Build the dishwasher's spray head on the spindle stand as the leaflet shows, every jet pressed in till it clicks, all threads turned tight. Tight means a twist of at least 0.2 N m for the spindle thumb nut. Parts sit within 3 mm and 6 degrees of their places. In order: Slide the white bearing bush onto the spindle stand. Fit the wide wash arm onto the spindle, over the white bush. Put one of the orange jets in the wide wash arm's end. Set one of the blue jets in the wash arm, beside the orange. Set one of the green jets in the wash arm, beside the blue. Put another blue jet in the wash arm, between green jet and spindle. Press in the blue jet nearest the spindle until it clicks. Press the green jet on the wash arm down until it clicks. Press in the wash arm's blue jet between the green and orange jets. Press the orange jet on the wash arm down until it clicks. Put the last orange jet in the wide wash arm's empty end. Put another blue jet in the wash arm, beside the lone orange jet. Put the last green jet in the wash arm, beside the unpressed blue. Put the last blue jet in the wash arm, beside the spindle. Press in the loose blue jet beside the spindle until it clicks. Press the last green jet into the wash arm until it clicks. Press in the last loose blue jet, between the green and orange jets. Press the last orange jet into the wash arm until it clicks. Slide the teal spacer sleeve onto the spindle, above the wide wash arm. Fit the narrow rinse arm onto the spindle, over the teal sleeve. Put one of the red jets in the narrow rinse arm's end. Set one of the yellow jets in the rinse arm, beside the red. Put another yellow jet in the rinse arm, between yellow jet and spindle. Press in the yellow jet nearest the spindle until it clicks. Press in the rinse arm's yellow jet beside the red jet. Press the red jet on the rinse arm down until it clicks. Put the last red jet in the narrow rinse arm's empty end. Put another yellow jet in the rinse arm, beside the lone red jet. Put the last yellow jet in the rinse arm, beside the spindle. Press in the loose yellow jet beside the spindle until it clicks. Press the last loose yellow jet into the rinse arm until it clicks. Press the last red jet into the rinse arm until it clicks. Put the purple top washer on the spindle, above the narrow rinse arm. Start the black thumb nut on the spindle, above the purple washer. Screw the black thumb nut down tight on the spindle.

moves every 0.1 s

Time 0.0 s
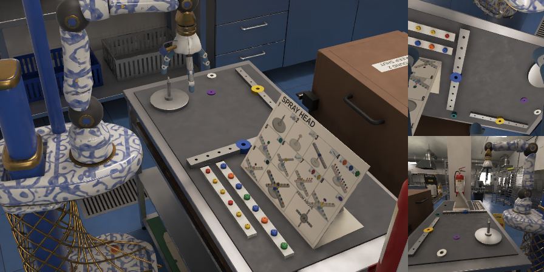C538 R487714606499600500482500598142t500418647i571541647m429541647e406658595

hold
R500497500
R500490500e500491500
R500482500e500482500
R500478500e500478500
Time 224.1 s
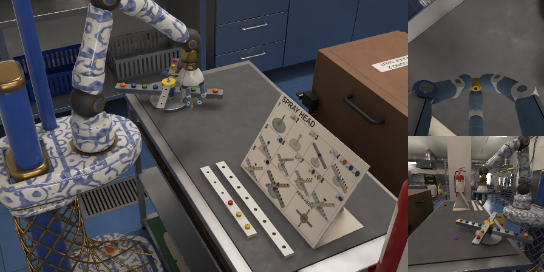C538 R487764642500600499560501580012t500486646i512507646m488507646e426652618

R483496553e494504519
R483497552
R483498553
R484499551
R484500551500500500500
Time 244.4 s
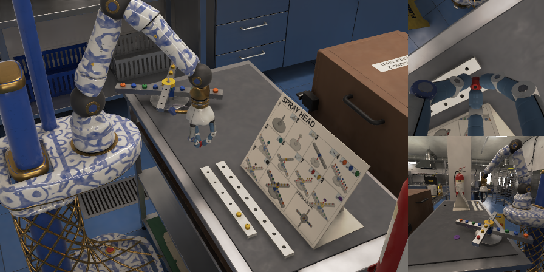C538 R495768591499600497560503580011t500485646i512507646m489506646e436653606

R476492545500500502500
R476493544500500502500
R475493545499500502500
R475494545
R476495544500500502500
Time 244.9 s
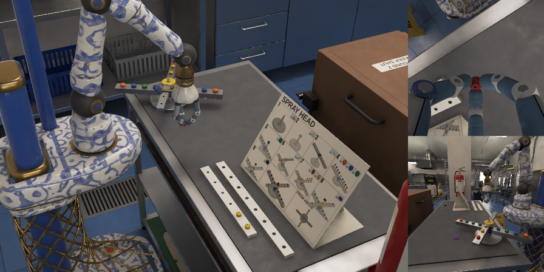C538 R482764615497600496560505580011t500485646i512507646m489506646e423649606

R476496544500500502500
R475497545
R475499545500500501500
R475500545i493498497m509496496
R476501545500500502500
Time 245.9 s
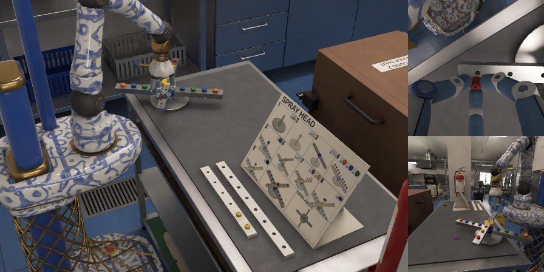C538 R460765654494600494560508580011t500485646i512507646m489506646e418650614

hold
hold
R500504500
R500507500e500502507
R500508500
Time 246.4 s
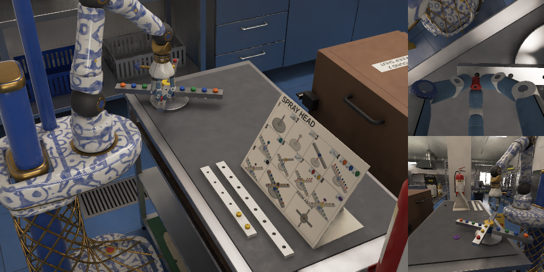C538 R460767654494600494560508580011t500485646i512507646m489506646e418650616

R500507500
R500507500
R500506500
R500505500
R500505500
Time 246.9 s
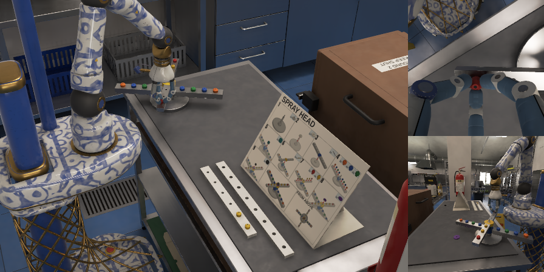C538 R460770654494600494560508580011t500485646i512507646m489506646e419651618

hold
R500501500
hold
hold
Rt500503499i496499499m505498498
Rt500499500i499500500m501500500
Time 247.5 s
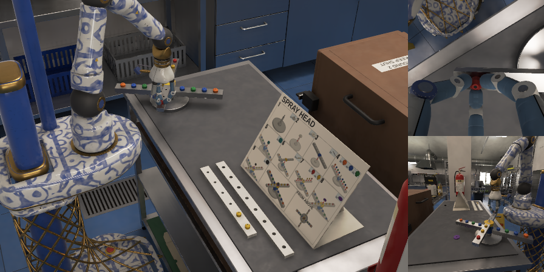C538 R460771654494600494560508580012t500485646i512507646m489506647e419651619

Ri501500500m499500500
Rt500498500i501501500m499501500
Rt500498499i502501499m498501499
Rt500497500i502502500m498501500
Rt500496501i504502500m494504500
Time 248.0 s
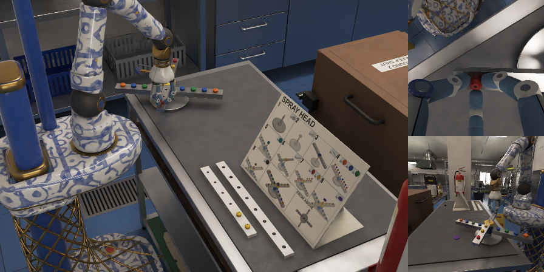C538 R460771654494600494560508580017t500482646i515508646m487507646e419651619

Rt500497501i504502500
hold
Rt500499500
R500496500
R500489500
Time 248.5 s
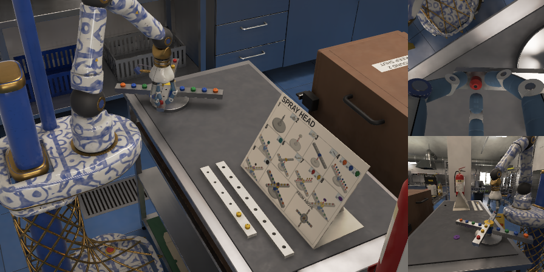C538 R460770654494600494560508580026t500479647i518510646m482511647e419651618

R500481499
R500474499
R500478500
R500489500
hold
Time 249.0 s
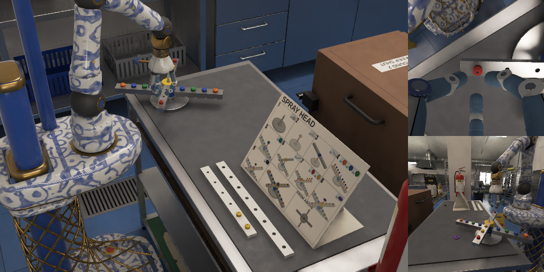C538 R460760654494600495559508580026t500479646i518510646m482511647e416649612

R500500500
hold
R505498491
R515496474
R523495461
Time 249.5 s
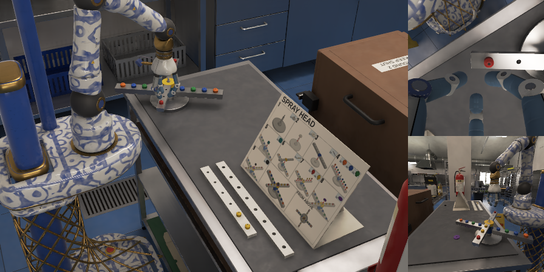C538 R464759647494600495560508580026t500479646i518510646m482511647e416649610

R526496455
R526498454500500499500
R525500454
R526502454500500499500
R527505453
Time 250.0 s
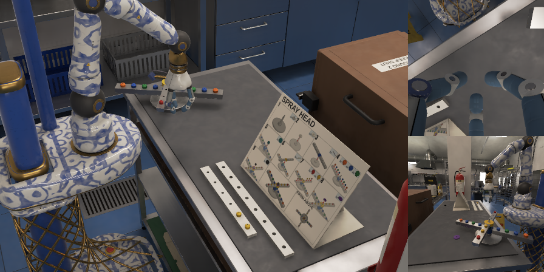C538 R478759622495600496560506580026t500479646i518510646m482511647e418648604

R526506454500500499500
R525507454
R526508453500500498500
R526509454
R525510454
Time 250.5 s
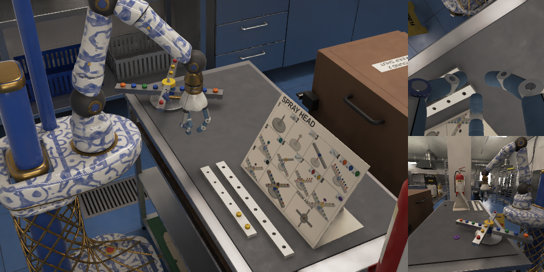C538 R491764598496600497560504580026t500479646i518510646m482511647e428650606

R525511454500500498500e531510505
R526511454
R525511454500500498500
R525513454
R525513454500500498500
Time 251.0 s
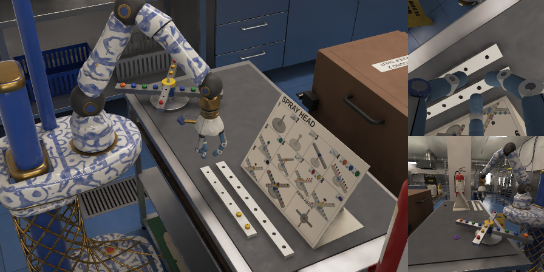C538 R504770573497600499560503580026t500479646i518510646m482511647e446657605

R525513454
R524514454
R524515454500500498500
R524514454
R523514455e527526476
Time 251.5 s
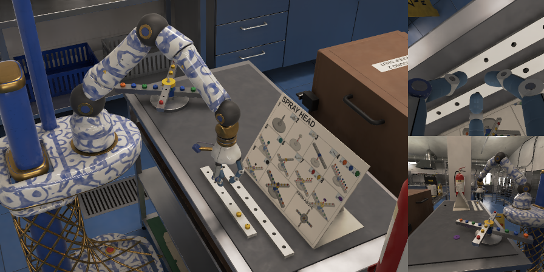C538 R517777549499600500560501580026t500479646i518510646m482511647e463669594

R523514456e525528475
R521514458500500499500e521528474
R518512463e516525475
R513508474e510518482
R507504488e504508493
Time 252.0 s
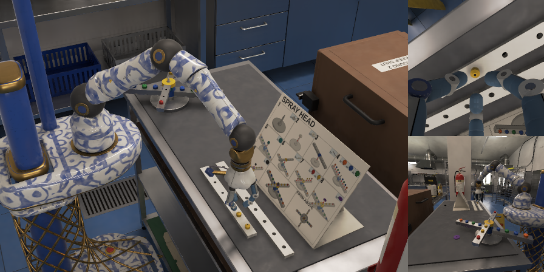C538 R526783530499600500560500580026t500479646i518510646m482511647e473682581

hold
hold
R500499501500500499500
hold
R500500500
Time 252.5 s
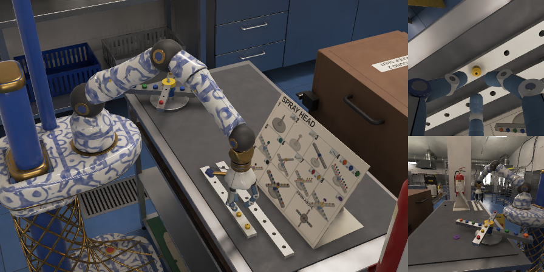C538 R526783530500600500560500580026t500479646i518510646m482511647e473682581

R500505500
R500514501
R501518501
R501516500
R500512500
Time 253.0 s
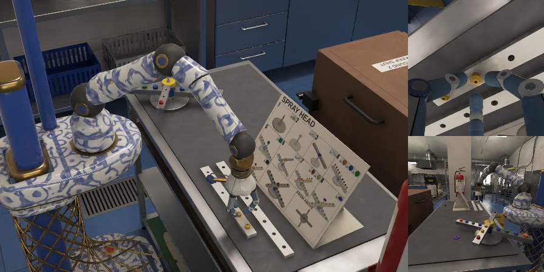C538 R526790531500600500560500580026t500479646i518510646m482511647e475686580

R500511500
R500508500
hold
hold
hold
Rt500505500i496498500m504497500
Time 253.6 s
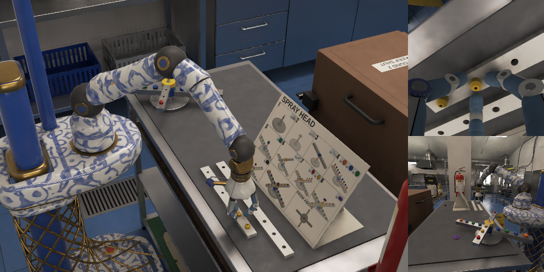C538 R526793531500600500560500580026t500479646i518510646m482511647e476687579

hold
Rt500505500m505497500
Rt500505500i496498500m505497500
Rt500505500i496498500m505497500
Rt500505500i496498500m505497499
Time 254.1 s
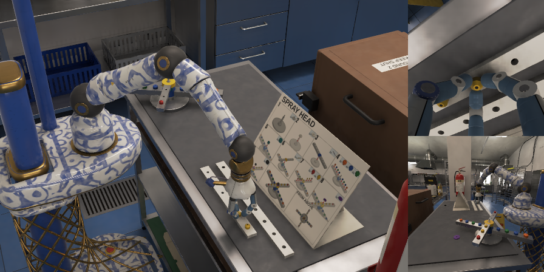C538 R526793531500600500560500580013t500486647i513508647m488507648e476687579

Rt500502499i498499499m503498498
Rt500505497i494496496m507496495
Rt500506496i492495495m509494494
Rm509495495
R500498500
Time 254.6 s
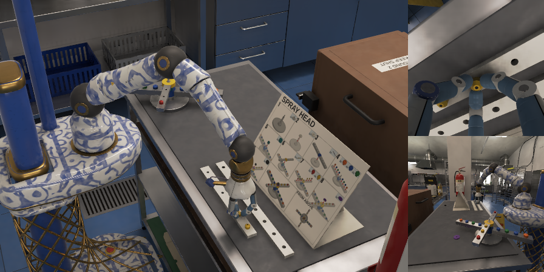C538 R526793531500600500560500580011t500487646i513507646m489507646e476687579

R500494500
R500488500
R499482500
R499478500
R500477500
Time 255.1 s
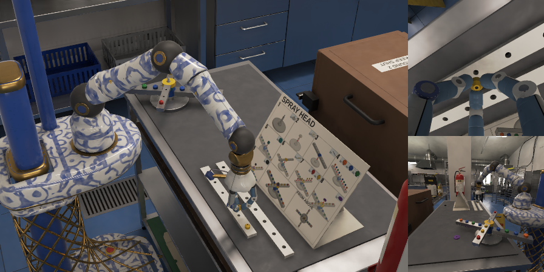C538 R526785531500600500560500580011t500487646i513507646m489507646e474683580

R500481500
R500491500
hold
hold
hold
hold
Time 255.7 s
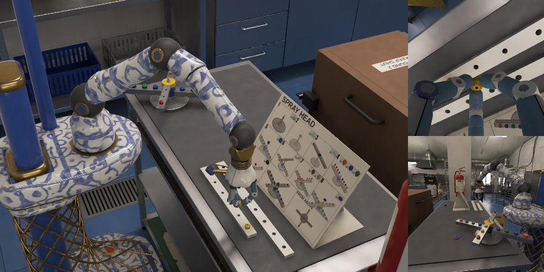C538 R526781531500600500560500580011t500487646i513507646m489507646e472681580

R492494517
R483488535t500506497m507495496e485476527
R478485545
R478485545
R478486545
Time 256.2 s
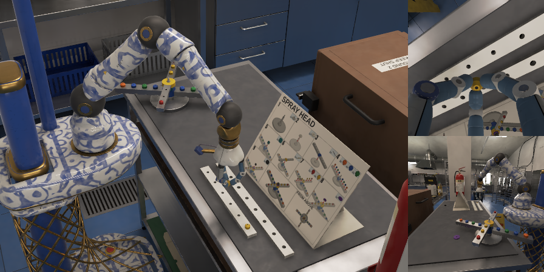C538 R517775550501600500560500580011t500487646i513507646m488506646e464670592

R478487545
R477488546
R477489547501500502500
R478489546
R478490546e471485517
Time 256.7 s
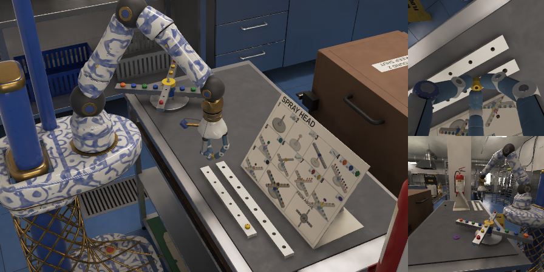C538 R505769574500600500560500580011t500487646i513507646m488506646e447658603

R478491546
R478492546
R477492546
R477492547501500501500
R477493547
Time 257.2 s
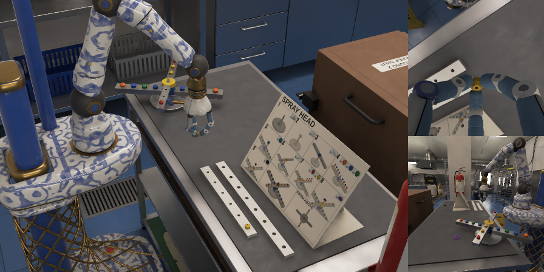C538 R493764600500600500560500580011t500487646i513507646m488506646e431651607

R478494547501500502500
R478495546
R478496546
R477497546
R477498546
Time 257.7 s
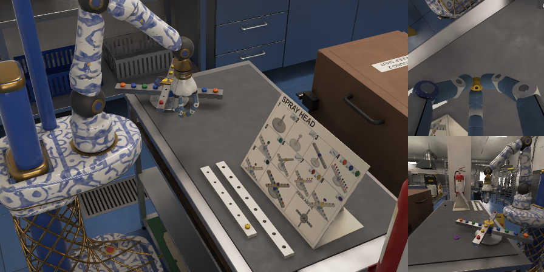C538 R481762625499600500560501580011t500487646i513507646m488506646e421649606

R478498547501500501500
R478499547
R478500547m507496497
R478501547
R478503547
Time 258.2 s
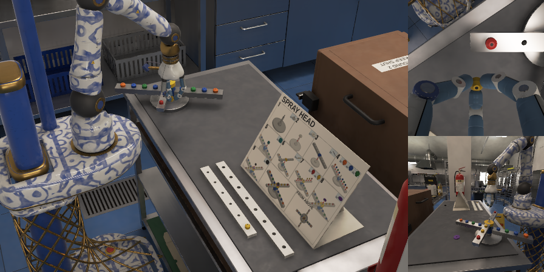C538 R469762650498600500560501580011t500487646i513507646m488506647e418649610

R478505545501500501500
R481505540
R485505532e498504518
R491503519
hold
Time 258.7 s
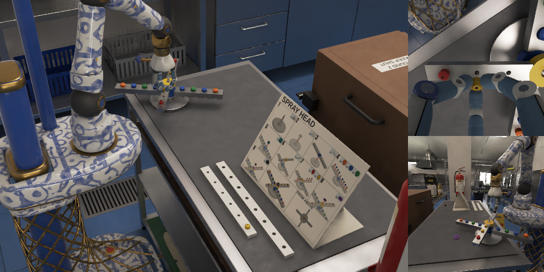C538 R461765666498600500560501580011t500487646i513507646m488506647e418651619

hold
hold
R500504501
R500508501
R501509500
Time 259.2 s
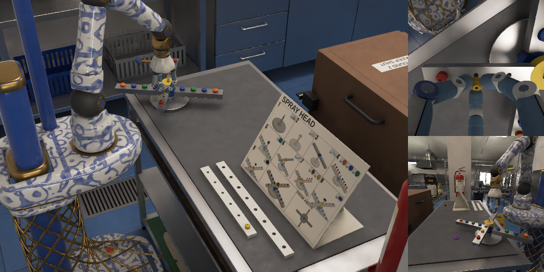C538 R461767666497600501560501580011t500487646i513507646m488506647e418651621

R500507500
R500506500
R500506500
R500506500
R500505499
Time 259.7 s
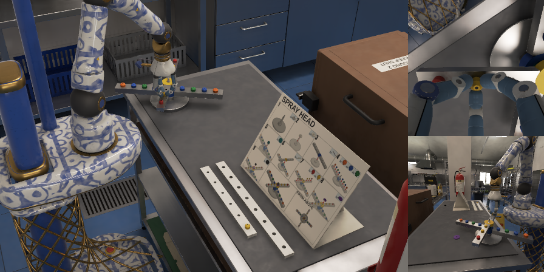C538 R461770666497600501560501580011t500487646i513507646m488506647e420652623

R500503499
R500501500
hold
hold
Rt500505498i494496497m506497497
Rt500502499i498499499m502499499
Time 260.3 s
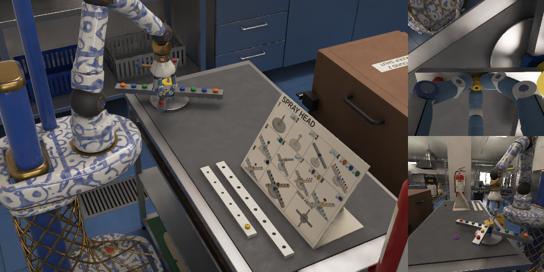C538 R461771666497600501560501580012t500487646i513507646m488507647e420653623

Rt500499500i501500500m499500500
Rt500499500i501501500m499501500
Rt500498500i502501500m498501500
Rt500498500i502501500m498501500
Rt500495500i505503500m495503500
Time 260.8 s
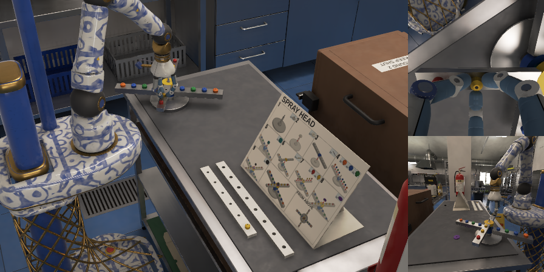C538 R461771666497600501560501580018t500484646i515509646m486508647e420653623

Rt500495500i503502500m495503500
Rt500496500
hold
R500499500t500499500i501500500
R500493500
R500485500
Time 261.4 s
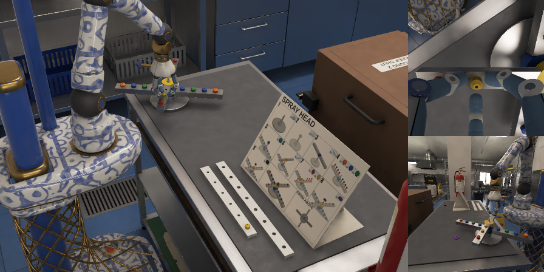C538 R461770666498600501560501580027t500479646i518510646m481511647e419652623

R500477499
R500474499
R500483500
R500494500
hold
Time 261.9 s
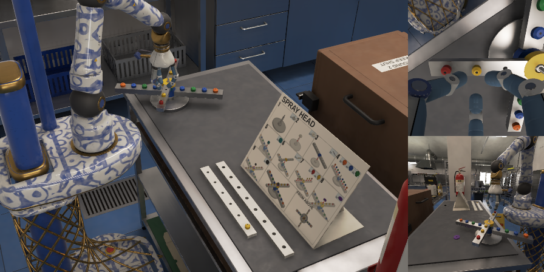C538 R461760666498600501560501580027t500479646i519510646m481511647e417650617

hold
R510497482
R519495464
R523495455
R524496454
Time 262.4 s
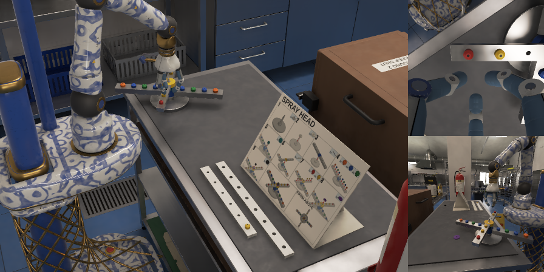C538 R468759653497600501560501580027t500479646i519510646m481511647e417649611

R524497454
R524499452
R524500451
R523501452
R523502452499500499500
